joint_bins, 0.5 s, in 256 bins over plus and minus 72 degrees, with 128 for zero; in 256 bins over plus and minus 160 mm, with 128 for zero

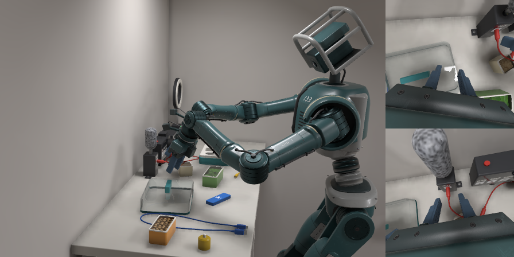R joints 73 6 -70 72 -141 80 55, 635 14 103, 59 6 -80, 9 -100 -1, 42. L joints 63 37 -54 93 -121 86 24, 580 181 94, 39 -15 -91, -34 -94 1, 40. Torso joints 405. Base. Camera 226 1821 666, 17 -95 -25, -98 -18 2

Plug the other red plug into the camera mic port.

126 146 131 143 146 115 91 97 128 128 128 128 128 128 128 92 128 128 128 128
